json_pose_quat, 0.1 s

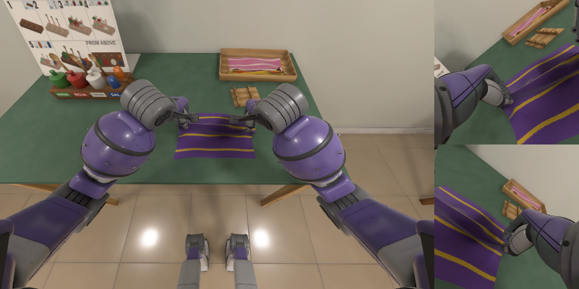R 460 -105 58, 2 0 -100, 100 -4 2, 13, tips 15 34 125, 21 62 126, 4 62 126, -13 63 123. L 469 108 59, 2 0 -100, -100 4 -2, 0, tips 16 -40 125, 19 -53 126, 5 -49 126, -13 -47 122. Base. Head 0 60. Camera 161 0 451, 50 0 -87, 0 -100 0
{"right": {"position": [0.460, -0.105, 0.058], "rotation": [0.006, 0.721, 0.693, 0.007], "gripper": 0.013, "thumb": [0.015, 0.034, 0.125], "index": [0.021, 0.062, 0.126], "middle": [0.004, 0.062, 0.126], "ring": [-0.013, 0.063, 0.123]}, "left": {"position": [0.469, 0.108, 0.059], "rotation": [0.005, -0.692, 0.722, -0.008], "gripper": 0.000, "thumb": [0.016, -0.040, 0.125], "index": [0.019, -0.053, 0.126], "middle": [0.005, -0.049, 0.126], "ring": [-0.013, -0.047, 0.122]}, "base": [0.000, 0.000, 0.000], "head": [0.000, 1.048]}

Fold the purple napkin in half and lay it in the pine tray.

{"right": {"gripper": 0.037, "thumb": [0.014, 0.021, 0.124], "index": [0.021, 0.073, 0.125], "middle": [0.004, 0.073, 0.125], "ring": [-0.013, 0.071, 0.121]}, "left": {"thumb": [0.019, -0.072, 0.110], "index": [0.020, -0.034, 0.117], "middle": [0.005, -0.038, 0.120]}}
